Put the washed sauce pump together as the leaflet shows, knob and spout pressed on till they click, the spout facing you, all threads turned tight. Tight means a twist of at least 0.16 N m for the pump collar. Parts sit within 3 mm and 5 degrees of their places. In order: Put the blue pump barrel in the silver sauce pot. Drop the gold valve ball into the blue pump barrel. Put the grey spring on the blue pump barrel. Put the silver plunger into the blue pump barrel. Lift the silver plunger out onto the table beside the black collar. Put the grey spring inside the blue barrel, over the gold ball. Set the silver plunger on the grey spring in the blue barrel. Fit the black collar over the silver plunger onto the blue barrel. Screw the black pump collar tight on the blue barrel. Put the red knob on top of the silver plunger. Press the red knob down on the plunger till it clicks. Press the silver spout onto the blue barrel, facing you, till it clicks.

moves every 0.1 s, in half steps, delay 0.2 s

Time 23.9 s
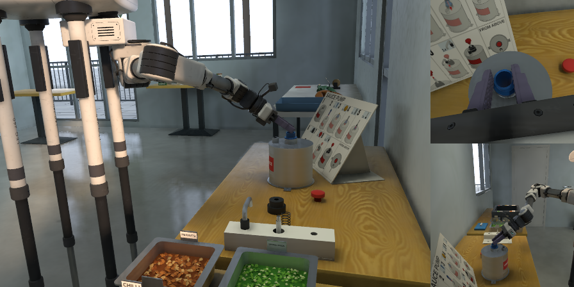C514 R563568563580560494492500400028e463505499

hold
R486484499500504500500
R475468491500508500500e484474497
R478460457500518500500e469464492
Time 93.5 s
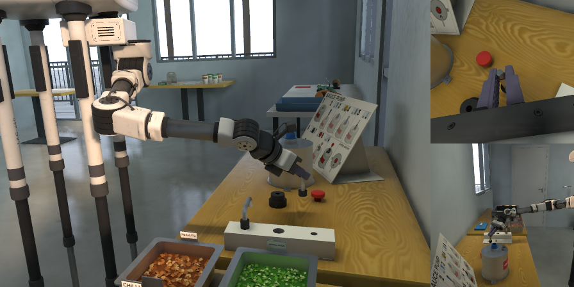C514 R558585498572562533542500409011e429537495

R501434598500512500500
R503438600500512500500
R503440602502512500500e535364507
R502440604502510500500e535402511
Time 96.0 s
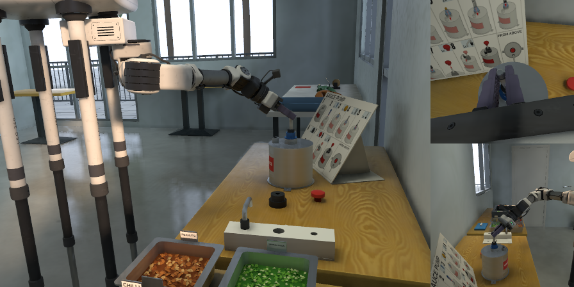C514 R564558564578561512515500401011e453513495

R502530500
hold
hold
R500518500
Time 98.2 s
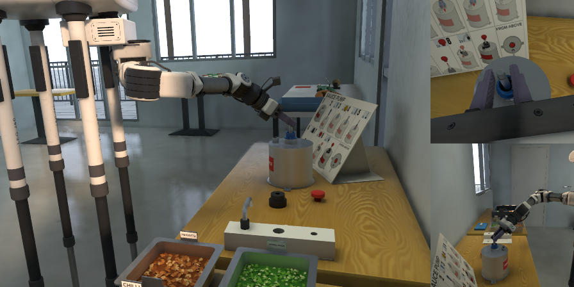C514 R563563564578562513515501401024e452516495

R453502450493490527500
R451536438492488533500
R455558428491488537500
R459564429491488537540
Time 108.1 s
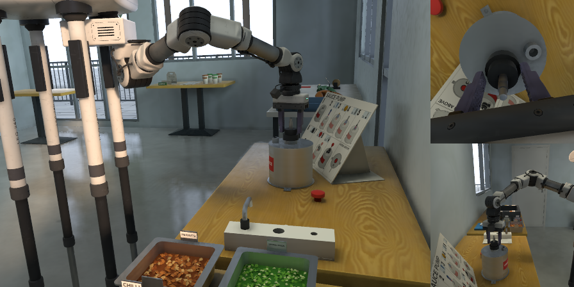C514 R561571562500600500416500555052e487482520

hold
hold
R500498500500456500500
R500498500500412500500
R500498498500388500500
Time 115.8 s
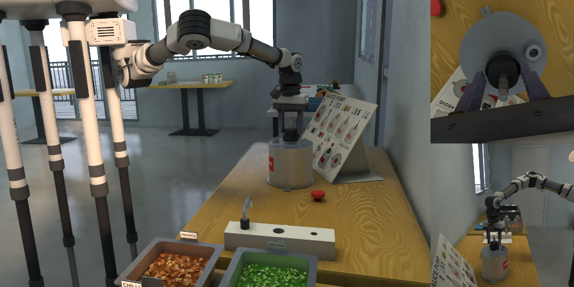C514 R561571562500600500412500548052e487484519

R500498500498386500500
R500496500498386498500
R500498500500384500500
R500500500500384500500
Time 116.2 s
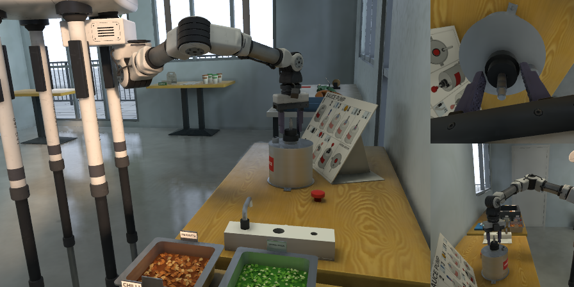C514 R561570562500600500404500471052e486489517

R500500500500384500500
R500500500500386500500
R500500500498386500500
R500502500498386498500
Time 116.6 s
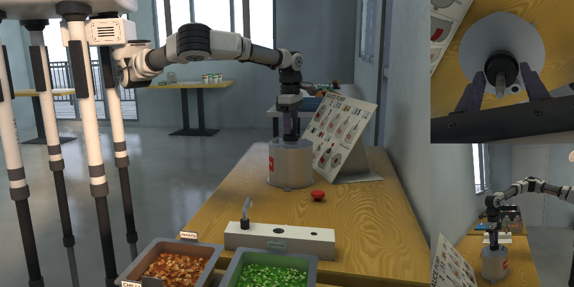C514 R561570562500600500455500411052e486493515

R500500500500384498500
R500500500500386500500
R500500500500386500500
R500500502500386500500
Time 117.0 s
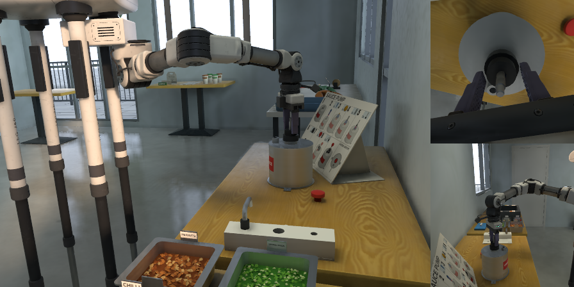C514 R561570562500600500533500406052e486496514

R500500500498384500500
R500500500498384500500
R500500500500384500500
R500500500500386500500
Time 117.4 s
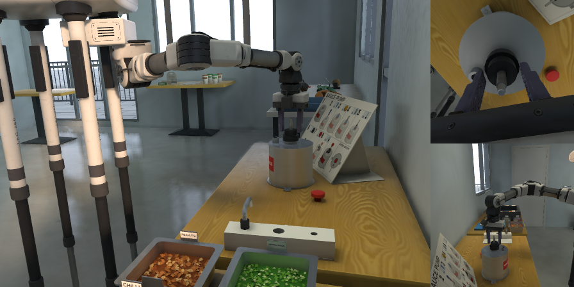C514 R561570562500600500591500458052e486499514

R500500500500386500500
R500500500500386500500
R500502500500386500500
R500502500498386498500
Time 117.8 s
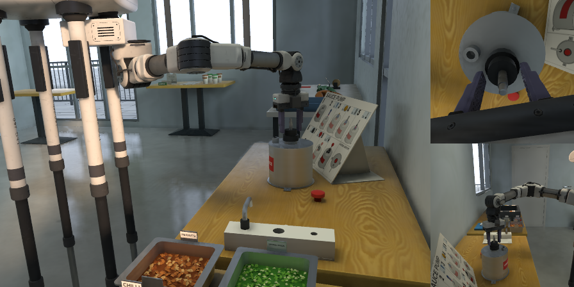C514 R561570563500600500593500536052e486502513

R500504500498384498500
R500504500500384500500
R500504498500386502500
R500502500498392500485
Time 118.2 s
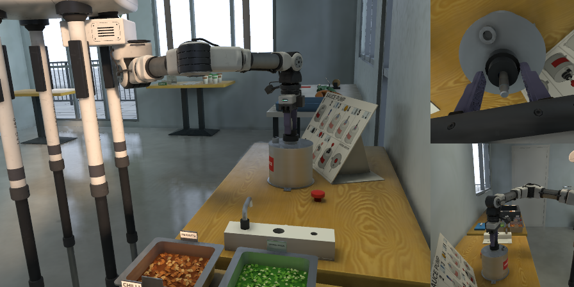C514 R561570563500600500539500592052e486504513

R500502500498424500500
R500502500500462500500
R500500500
hold
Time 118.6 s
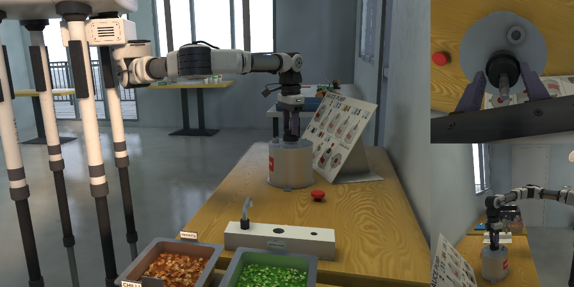C514 R561571562500600500470500595045e486506513

hold
hold
hold
R500500498500546500500
R500502498500590500500
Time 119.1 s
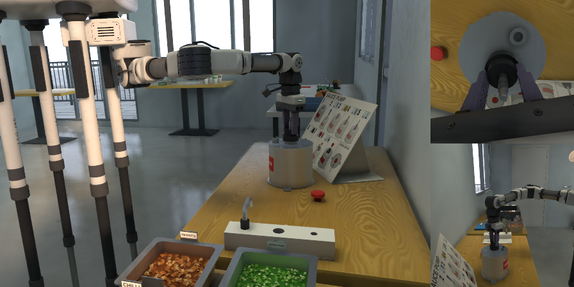C514 R561571563500600500465500594041e486506513

R500502498500614500500
R500502498500616500500
R501502496502618500500
R501502496502618500500
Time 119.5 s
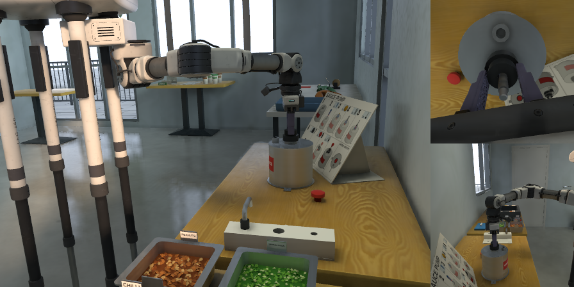C514 R561571563500600500522500598041e486505513

R501502496500618500500e500498500
R501502496500618500500
R501502496500618500500
R501502496500618500500
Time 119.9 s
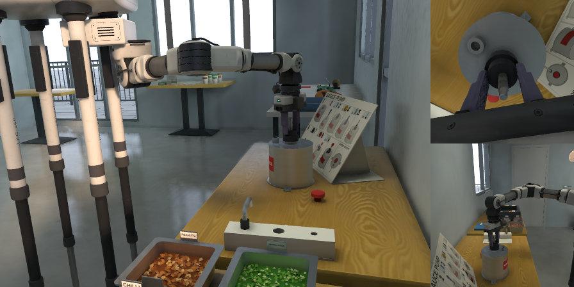C514 R561571563500600500585500552041e486503513

R501502496500618500500
R499502496500618500500
R499502496500618500500
R499502496500618502500
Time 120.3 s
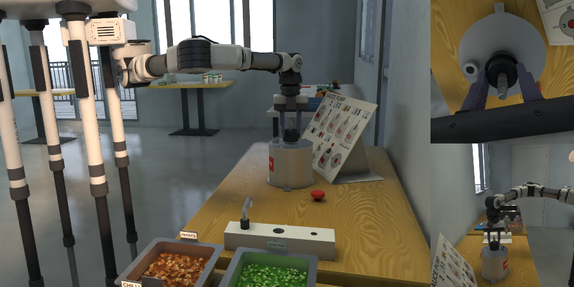C514 R561571563500600500597500475041e486502513

R499502496500618502500
R499502496500618502500
R498500498500618502500
R498500498500618502500
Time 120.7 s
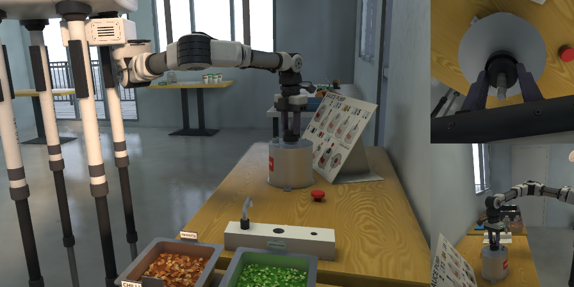C514 R561571563500600500549500413041e486499514

R498500498502618500500
R498500498502618500500
R498500498502618500500
R498500498502618502500
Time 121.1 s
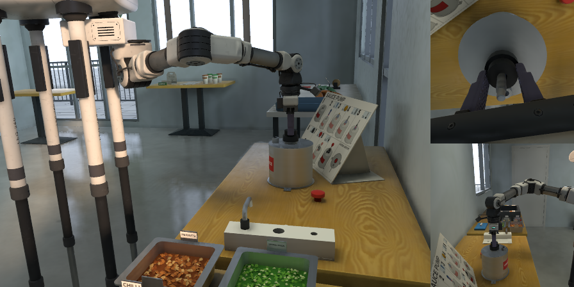C514 R561571563501600500471500404041e486496515

R498500498502616502500e501488504
R498500498500616500500
R498500498500616500500
R498500498500616500500
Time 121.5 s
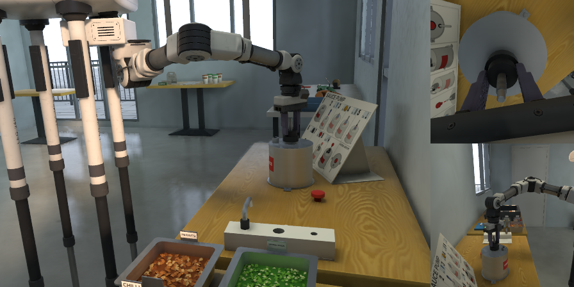C514 R561572563500600500411500455041e486492516

R500500498502616500500
R500500498500610502511
R500500498500576502500
R500500498500538500500
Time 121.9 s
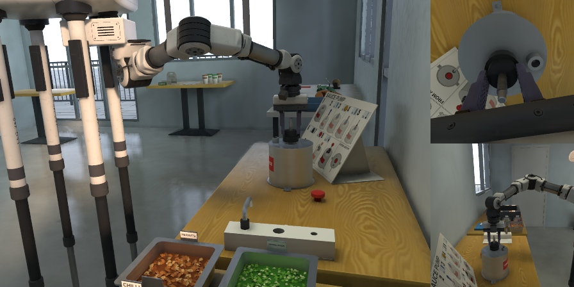C514 R561572563500600500405500533041e487488517

R500500498500512500500
hold
hold
hold
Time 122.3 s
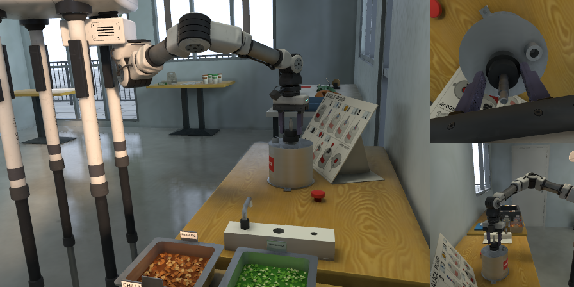C514 R561572562500600500417500556052e487486518

hold
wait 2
R500498500500456500500
R500498500500410500500
R500498500500388500500
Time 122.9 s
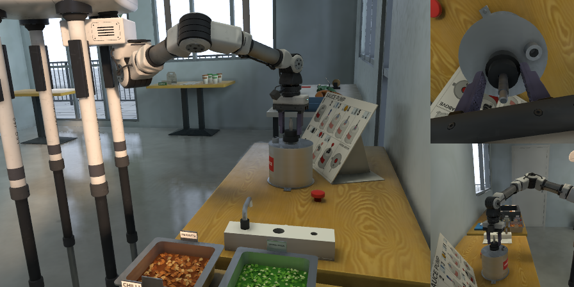C514 R561572562500600500416500554052e487486518

R500498500500386500500
R500496500500386500500
R500496500498384498500
R500498500498384498500
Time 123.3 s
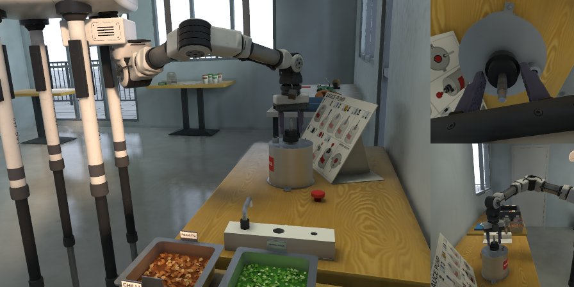C514 R561571562500600500402500480052e487490517

R498500500500386500500
R500500500500386500500
R500500500500386500500
R500500500498384500500
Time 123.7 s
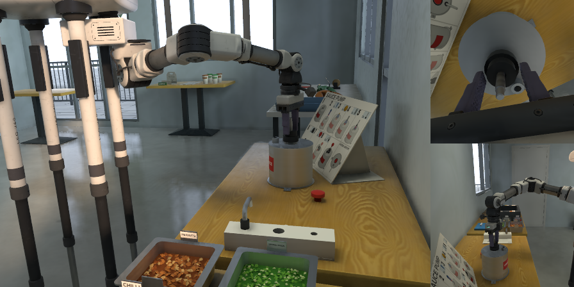C514 R561571562500600500446500416052e486493515

R500500500498384500500
R500500500500386500500
R500500500500386500500
R500500500500386498500
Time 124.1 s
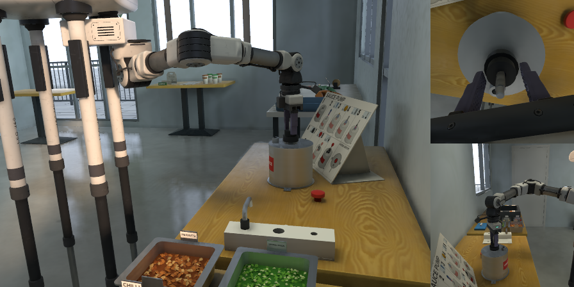C514 R561571563500600500523500403052e486497514

R500500500500384500500
R500500500500386500500
R500500500500386500500
R500500500500386500500
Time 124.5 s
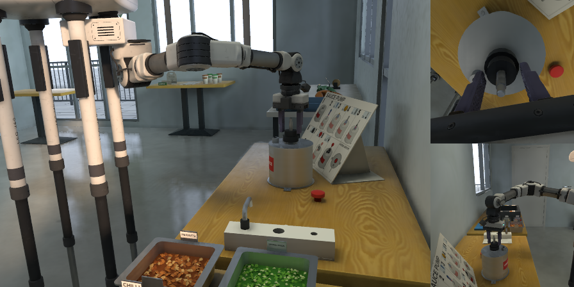C514 R561571562500600500586500449052e486500513

R500500500498384500500
R500500500498384498500
R500500500500384500500
R500502500500386500500
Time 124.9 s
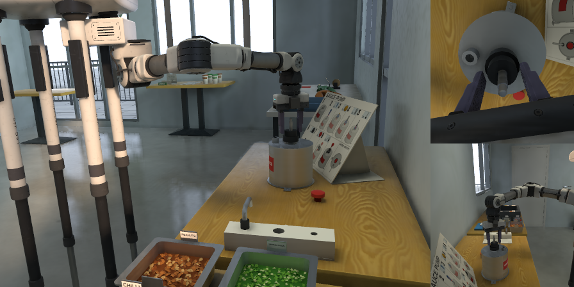C514 R561571562500600500596500526052e486502513

R500504500500386500500
R500504500500386500500
R500502500498386500500
R500502500498384500500
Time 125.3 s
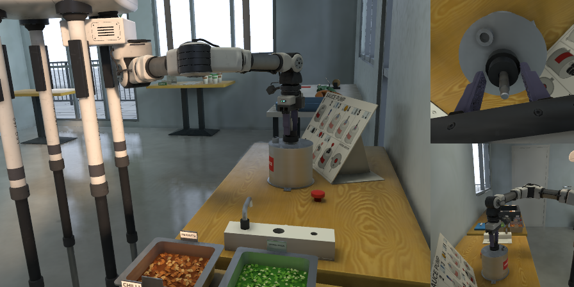C514 R561571562500600500548500588052e486504513

R500504500500390500485
R500504500500426500500
R500502500500464500500
hold
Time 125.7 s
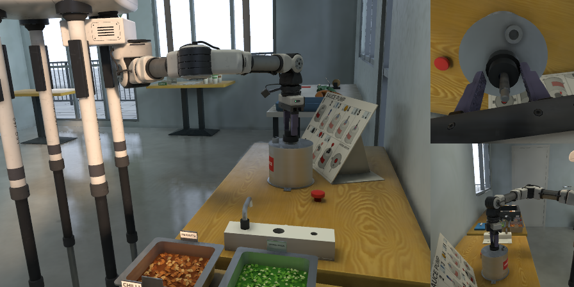C514 R561572562500600500474500596052e486506513

hold
R500500498500500500500
hold
hold
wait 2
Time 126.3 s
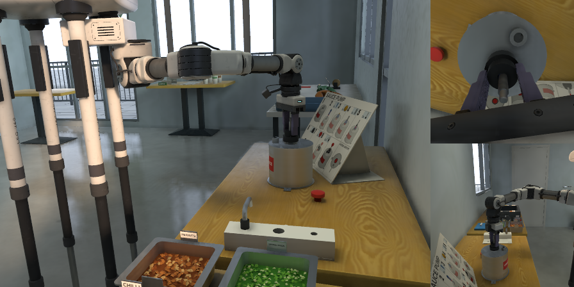C514 R561572563500600500465500594040e486506513

R500500498500544500500
R500500498500588500500
R500500498500612500500e500500500
R501500496500616500500
R501500496500616500500
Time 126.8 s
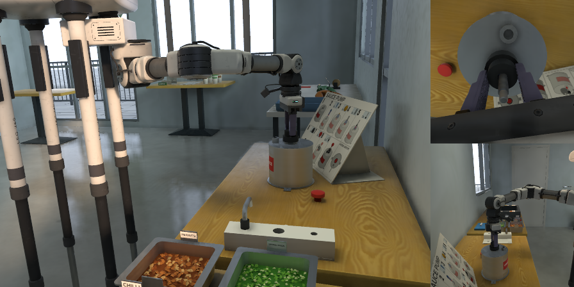C514 R561572563500600500502500600040e486506513

R501500496500616500500
R501500496500616500500
R501500496500616500500
R501500496500614500500
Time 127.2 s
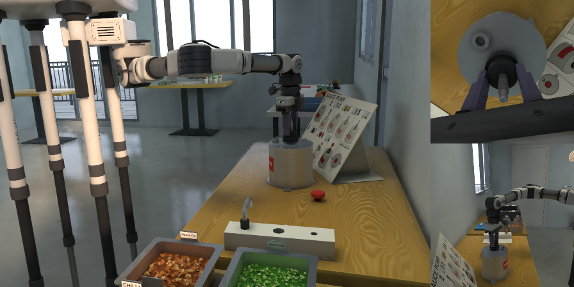C514 R561572563500600500572500569040e486505513

R501500496500614500500
R501500496500616500500
R499500496500616500500
R499500496500616500500
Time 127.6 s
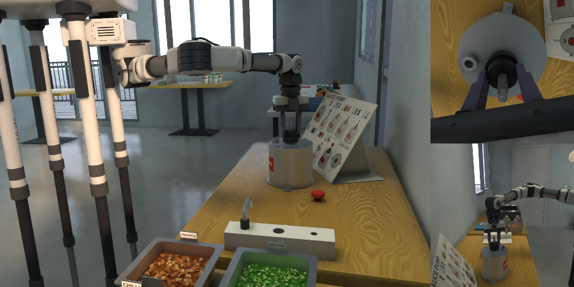C514 R561572563500600500600500498040e486503513

R499500496502616500500
R499500496502616502500
R499500496502614502500
R499500496500614502500
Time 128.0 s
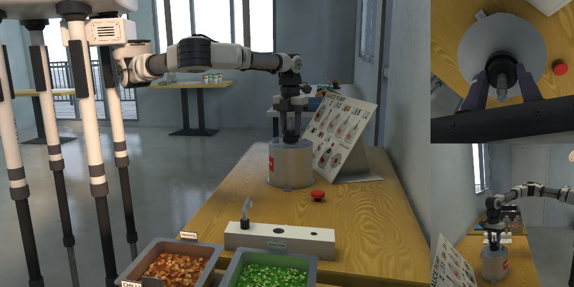C514 R561572563501600500569500427040e486501513

R498500498500616502500e500492502
R498500498502616502500
R498500498502616502500
R498500498502614500500
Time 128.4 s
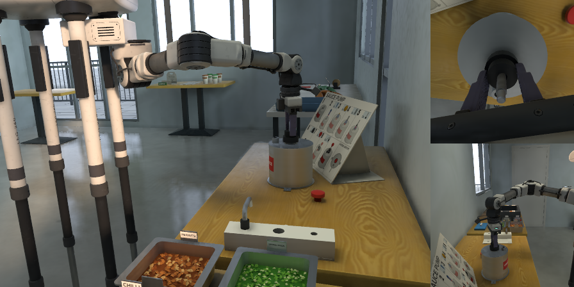C514 R561572563500600500497500400040e486498514

R498500498500614500500
R498500498500614500500
R498500498502616500500
R498500498502614500500
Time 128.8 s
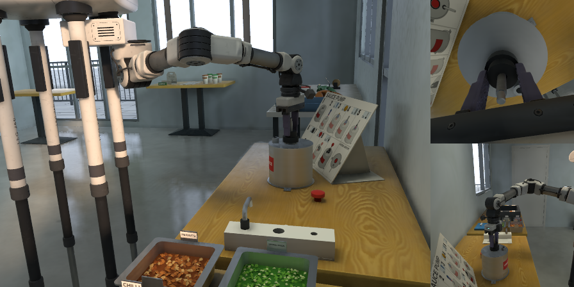C514 R561572563500600500427500432040e486496515

R498500498502608500500
R498500500500572500500
R500500500500532500500
hold
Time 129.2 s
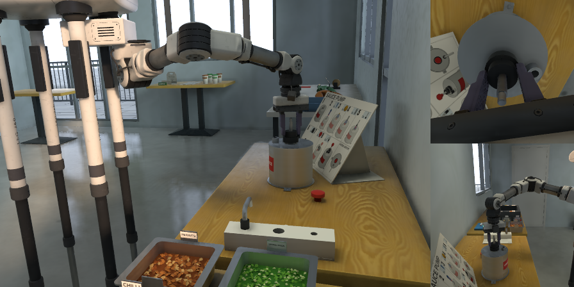C514 R561572562500600500400500500042e486492516

hold
R500500500500502500513
hold
hold
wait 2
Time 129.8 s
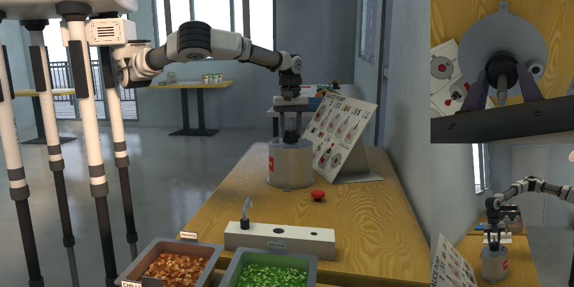C514 R561572562500600500400500506041e486491516

hold
R500496500
R500476500
R500454500
R500434500
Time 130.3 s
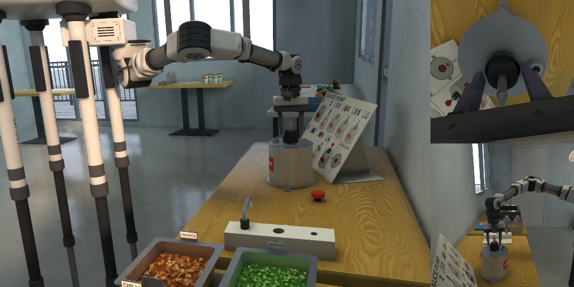C514 R561572562500600500400500506054e486491516

R496428497500498500500
R492434486498488502500e483476495
R485448473494478501500e479496484
R480466455490470500500e472510474
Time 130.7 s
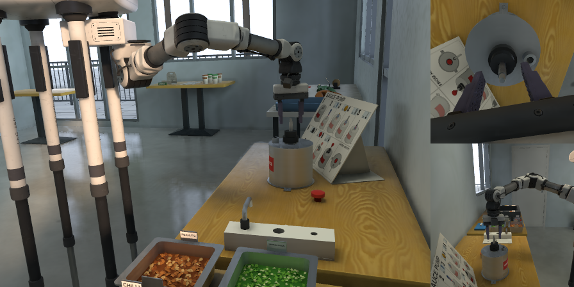C514 R561561562501600500400501506054e484485517

R476480444488466500500e468506474
R480488437486462497500
R486492436484462497512
R491500433485464495500
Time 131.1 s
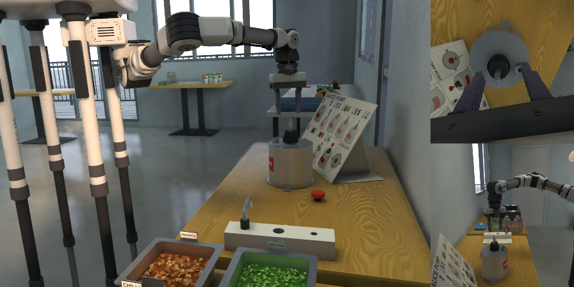C514 R557552554501600494401500487054e479485512

R496506434485464495500
R500512435485464493500
R506516438483464493500
R509526441483464491500
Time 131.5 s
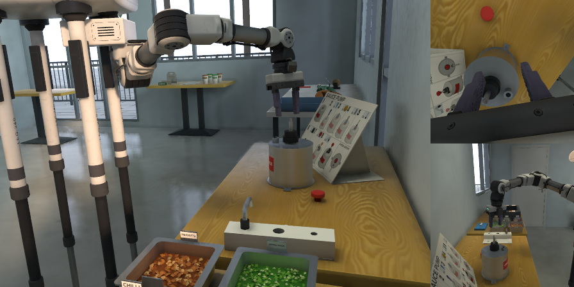C514 R555552541507599485408500462054e472484508

R513534445484464489500
R513540452486466487500
R517542456486466487500
R517548463486466487500
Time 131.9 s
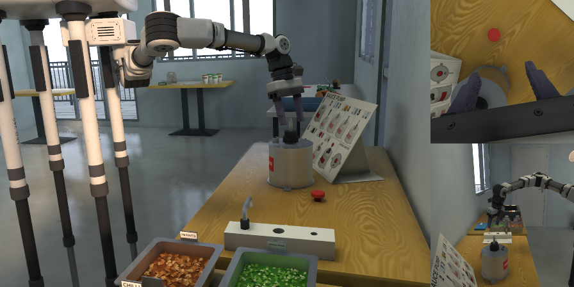C514 R556557529517596477421500439066e466486504

R518554469487466485500
R517556475487466483500
R516556479489466482500
R516556483489466482500
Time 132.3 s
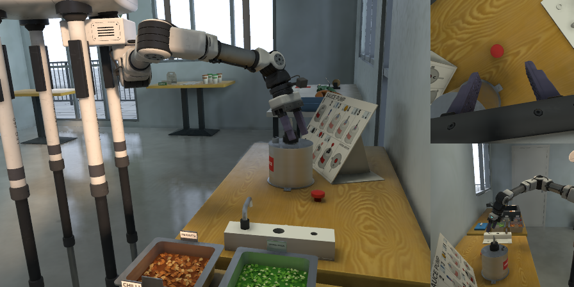C514 R560566521532591474437500422066e461491501

R513560486492466480500
R512562490492466480500
R512562492492466478500
R511562496494468478500
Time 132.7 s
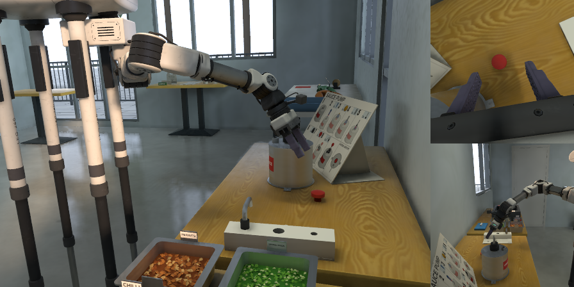C514 R563578518549584477458500409066e456499497

R509562498496468477500
R508564500496468477500
R506562499497470475500e462574495
R506552503498476479500e471570501
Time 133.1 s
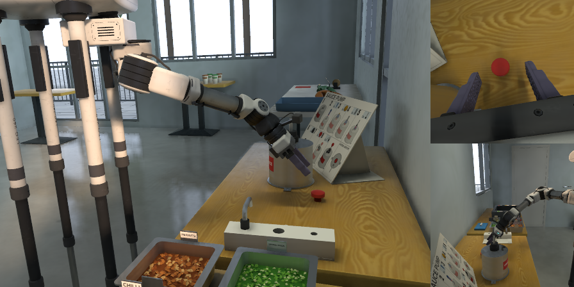C514 R565591517565575487480500402066e449512494

R502538500499484485500e473562503
R502520502500492492500
R500508500
hold
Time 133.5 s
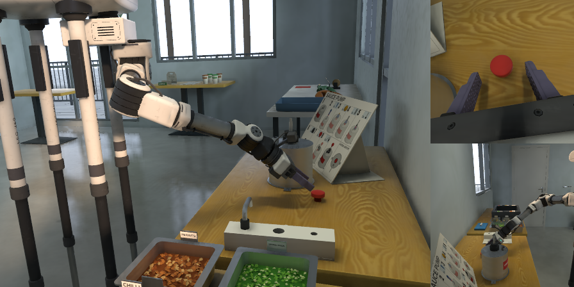C514 R566602517576565498498500400066e443527494

hold
R512510500
R526522503
R536530505
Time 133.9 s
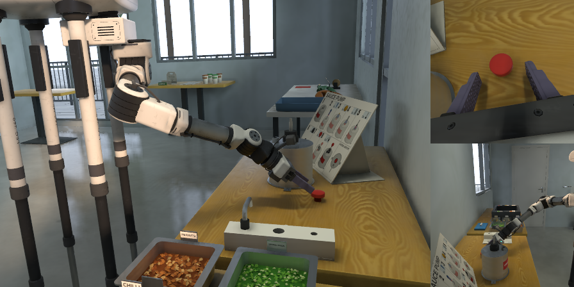C514 R566603517577563499499500400066e442529494

R534528503
R528522501
R522518500500500500468
R514510501
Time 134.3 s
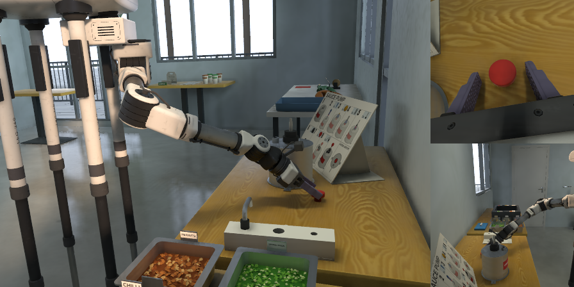C514 R573609518577564499499500400066e448533496

R506506501
hold
R500500500
hold
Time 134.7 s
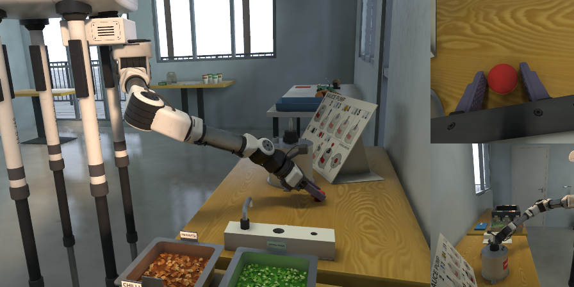C514 R575611518577564499499500400043e451535497

hold
R500500500500500500494
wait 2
R500476502e501476494
R500450502e500456490
R499420506e500438488
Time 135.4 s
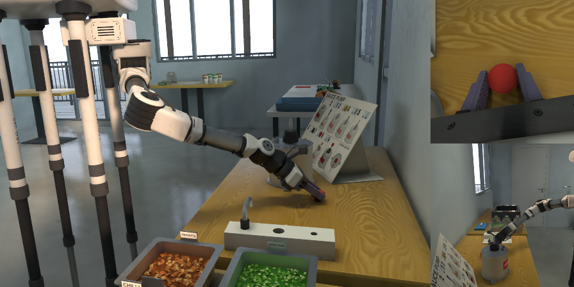C514 R575611518577564499499500400040e451535497

R499406514e500428490
R497396526e500424492
R495398536e499424494
R493402546
